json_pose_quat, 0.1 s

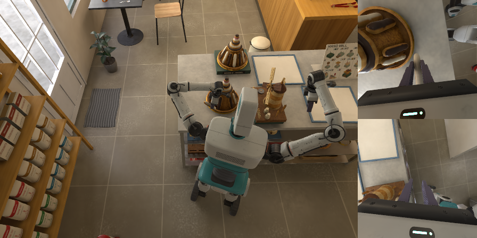R 381 -366 391, 1 -26 -97, -100 -4 0, 32. L 401 223 113, 7 10 -99, -98 -15 -9, 23. Base. Camera -625 44 1565, 48 22 -85, 35 -94 -4
{"right": {"position": [0.381, -0.366, 0.391], "rotation": [0.091, 0.715, -0.687, 0.093], "gripper": 0.032}, "left": {"position": [0.401, 0.223, 0.113], "rotation": [0.063, -0.760, 0.647, 0.006], "gripper": 0.023}, "base": [0.000, 0.000, 0.000]}

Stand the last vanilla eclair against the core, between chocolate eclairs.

{"right": {"rotation": [0.090, 0.715, -0.687, 0.093]}, "left": {"position": [0.405, 0.198, 0.117], "rotation": [0.097, -0.657, 0.747, 0.033], "gripper": 0.019}}
